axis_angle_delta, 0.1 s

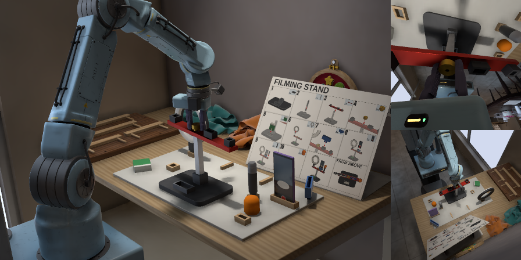R 544 108 207, -1 0 -100, 40 -92 0, 29. Base. Camera -407 -1090 738, 58 74 -33, 77 -63 -7

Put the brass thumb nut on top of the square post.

position: -0.6 0.0 -0.1; rotation: 0.00 0.00 -1.00 24.0; gripper: 0.0
base: 0.0 0.0 0.0
